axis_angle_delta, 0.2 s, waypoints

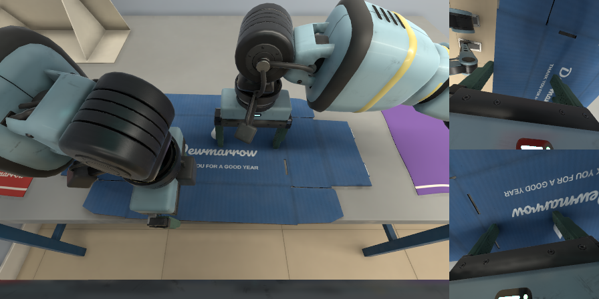R 484 -50 15, 1 0 -100, 4 100 0, 105. L 378 84 21, 17 -1 -99, 98 -3 17, 110. Base. Head 0 56. Camera 229 0 364, 56 0 -83, 0 -100 0

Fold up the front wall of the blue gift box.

right position: -0.2 0.0 -0.8; rotation: 0.22 0.87 0.44 0.6; gripper: 10.5
left position: 0.4 0.0 0.8; rotation: -0.23 -0.86 0.46 0.3; gripper: 11.0
base: 0.0 0.0 0.0
